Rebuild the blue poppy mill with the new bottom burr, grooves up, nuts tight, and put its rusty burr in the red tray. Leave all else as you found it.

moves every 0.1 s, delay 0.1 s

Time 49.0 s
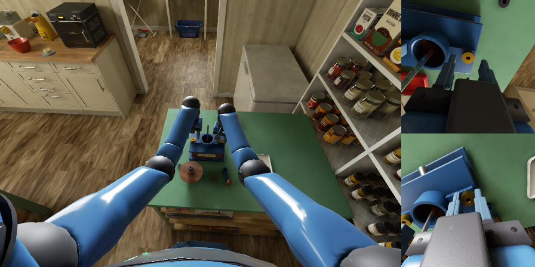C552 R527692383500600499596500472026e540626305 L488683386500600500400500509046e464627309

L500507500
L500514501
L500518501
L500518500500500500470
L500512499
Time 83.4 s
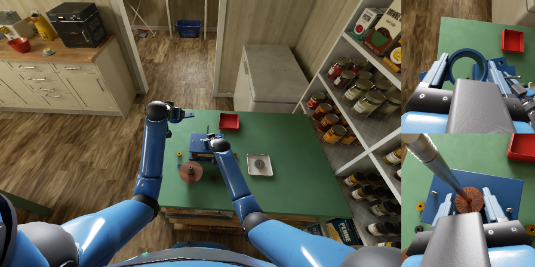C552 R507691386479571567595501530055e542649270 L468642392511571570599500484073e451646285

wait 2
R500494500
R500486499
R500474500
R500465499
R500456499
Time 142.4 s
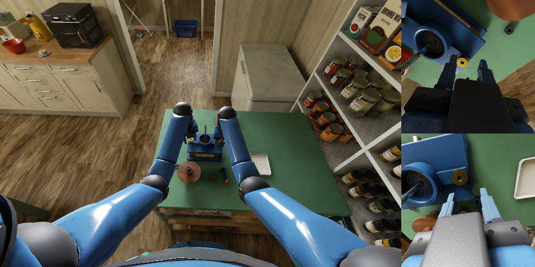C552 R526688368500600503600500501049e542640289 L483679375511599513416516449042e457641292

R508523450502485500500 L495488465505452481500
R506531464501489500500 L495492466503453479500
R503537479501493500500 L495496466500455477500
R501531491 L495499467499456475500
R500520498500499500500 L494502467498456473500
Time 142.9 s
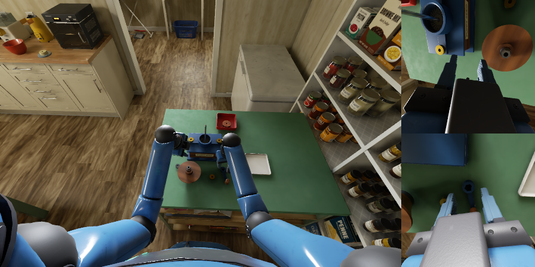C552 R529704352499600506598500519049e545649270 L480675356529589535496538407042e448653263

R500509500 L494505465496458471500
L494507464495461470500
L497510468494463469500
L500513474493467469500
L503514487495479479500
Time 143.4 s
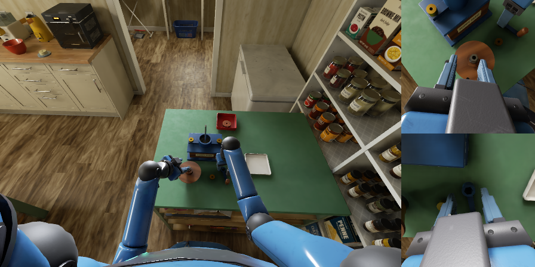C552 R529706352499600506598500519049e546649270 L478679339543573553573506432042e442653230

L505513501498492492500
L505509506
hold
hold
hold
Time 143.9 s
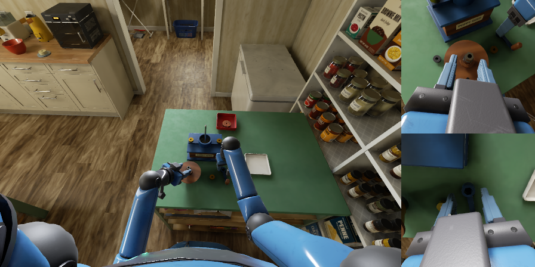C552 R529707351499600506598500519049e545649269 L480683339545571555578500437042e441653228

hold
hold
hold
L500500500
hold
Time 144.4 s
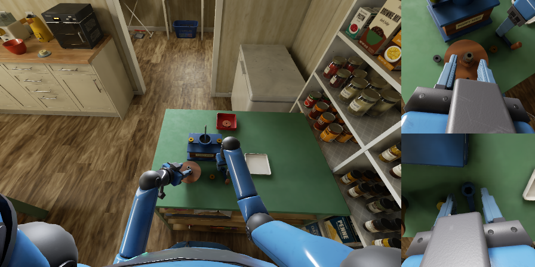C552 R529706352499600506598500519049e545649270 L480683339545571555578500437042e441653228

hold
hold
R500508500 L502503501
R500516501 L505507504
R500519501 L508512509
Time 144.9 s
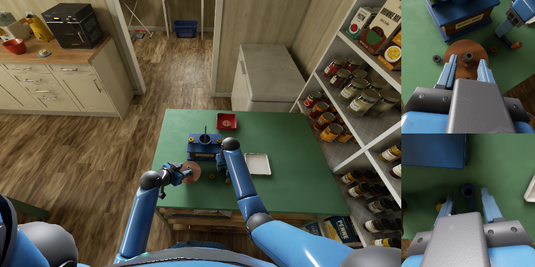C552 R529709352499600506598500519049e545649270 L480684339545571555578500437042e441653229

R500518501500501500468 L510514512
R500511501 L509513510
R500503500500500500500 L506509507500500500466
L503504503
hold
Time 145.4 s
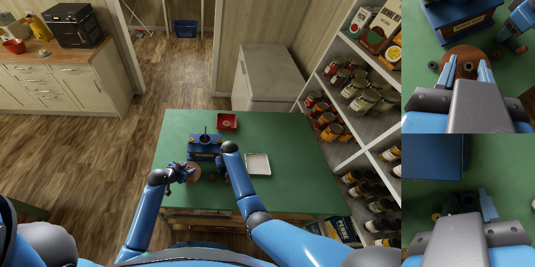C552 R529715352499600506598500519035e545649270 L485690344545571555578500437042e441654233

hold
hold
hold
hold
hold
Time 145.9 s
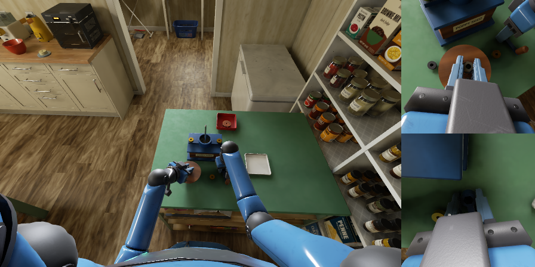C552 R529715352499600506598500519030e545649271 L485690344545571555578500437020e441654234

L500493500
L500483500
L502466505501499500500
L504453509501498500500
L507445514501496499500
L509442518501495499500
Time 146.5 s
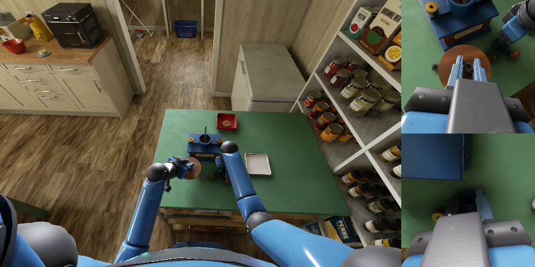C552 R529715352499600506598500519030e545649270 L485679345543572555578500438020e442654237

L510441521501495499500
L510441522501494500500
L511442523501494500500
L511443523502494499500
L512445526502494499500
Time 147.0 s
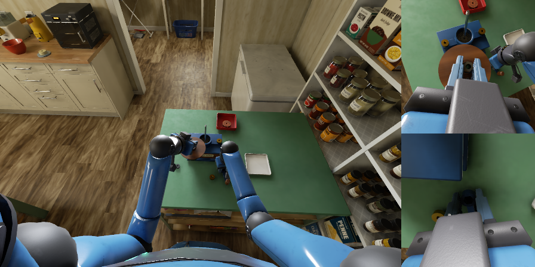C552 R529715352499600506598500519030e545649270 L491645358536572559585500447020e451652266

L514449529501494499500
L519458536501494499500
L521470542501493499500
L522487543501494500500
L519501538501496500500
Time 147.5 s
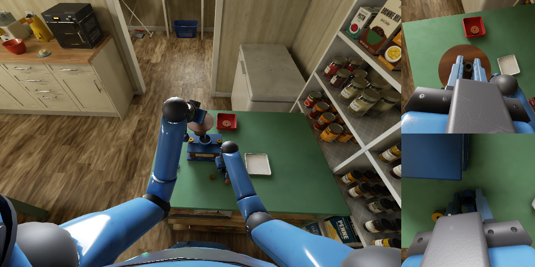C552 R529715352499600506598500519030e545649270 L501625378530571564591500458020e463640291

L511509523
L504511507501499499500
L499507498
L499502497
R500499499
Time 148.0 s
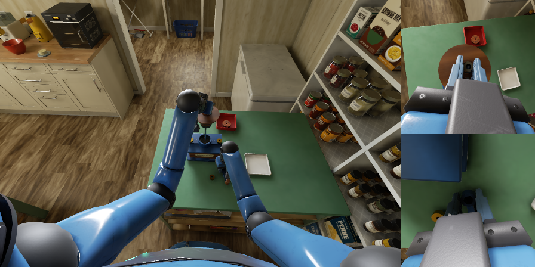C552 R529715352499600506598500519030e545649270 L505629386528571565592499461020e464640292

L500498499
L500498499
L500501499
L500505498
L500506498
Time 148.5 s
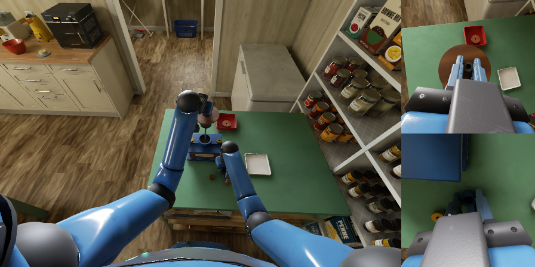C552 R529715352499600506598500519030e545649270 L505631386528571565592500461020e464640291

L499505498
hold
hold
hold
hold
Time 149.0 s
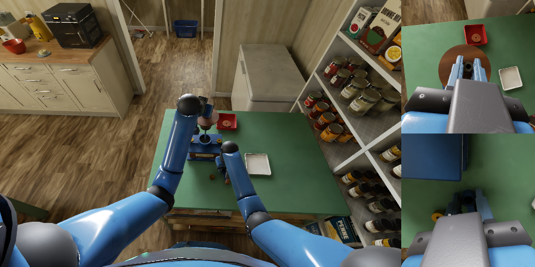C552 R529715352499600506598500519030e545649270 L505633386528571565592500461020e464641290

L500497498
hold
L500497498
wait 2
L500504498
L500512498
L500524498
L500534498
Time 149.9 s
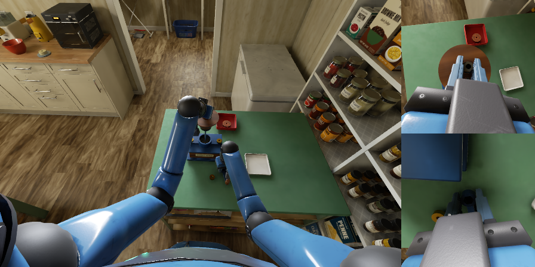C552 R529715352499600506598500519030e545649270 L505637386528570565592500461020e462643287

L500540498500500500500
L500541498
L500538497
L499534497
L500524497
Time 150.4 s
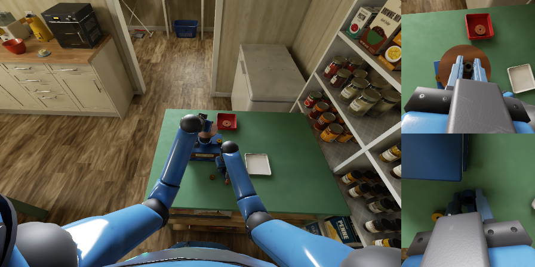C552 R529715352499600506598500519030e545649270 L505659386528570566592500461020e459647279

L500515498500500501522
L500506498
hold
hold
hold
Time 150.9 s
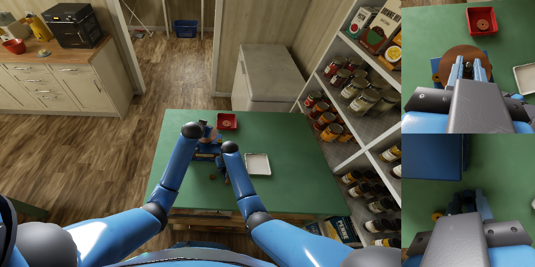C552 R529715352499600506598500519030e545649271 L505665387527570566592501461034e458648278

hold
hold
hold
hold
hold
L500501500
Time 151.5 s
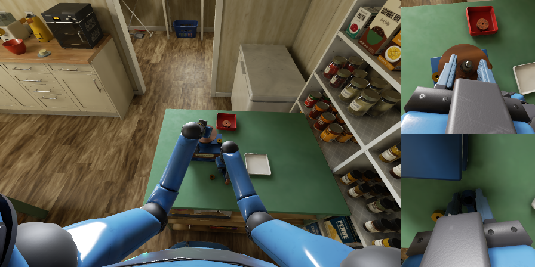C552 R529715352499600506598500519030e545649271 L505666386527571565592501461042e458648278

hold
hold
hold
L498494495
R500498500 L495489489499500499503
R500491500 L488486478496498498500
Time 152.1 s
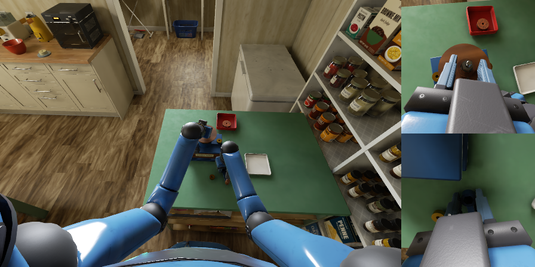C552 R529715352499600506598500519030e545649270 L505665386527571565592501461042e458648277

R499481500500499500500 L481488469492493497500
R496466504500492500500 L473505464484484493500
R493452509499484499500 L467525462477477490500
R490443515499478498500 L465536463474473491500
R487441519499473498500 L465538466474470493500
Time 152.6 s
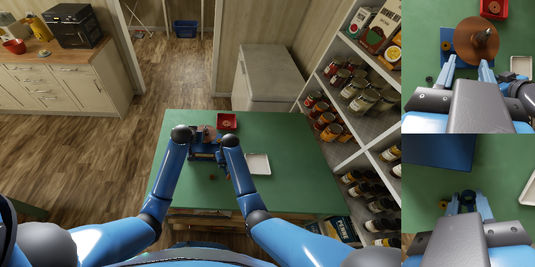C552 R527701355499600506595500530030e544648273 L493666370522582553597484483045e453651271

R486441521499470499500 L465539473474468495500
R486441522500470499500 L466541480475468497500
R484443525506470499500 L467543490477468500500
R481446530510468500500 L469545499479468502500
R477452535507466499500 L474544504483472503500
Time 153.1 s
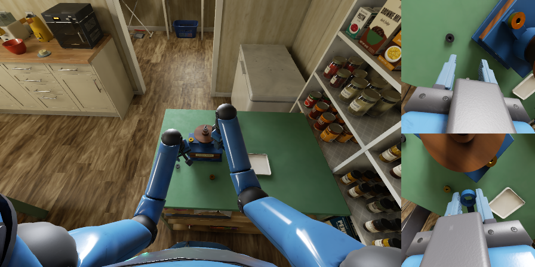C552 R520669366498600508565495576030e539639289 L474688357508598519586484549045e450651270

R474461538502467497500 L480540505487478504500
R476475534495473496500 L489530503493488503500
R481486528490479495500 L496518501498496501500
R485492521491484496500 L500509500
R488495515496489498500 L501503499
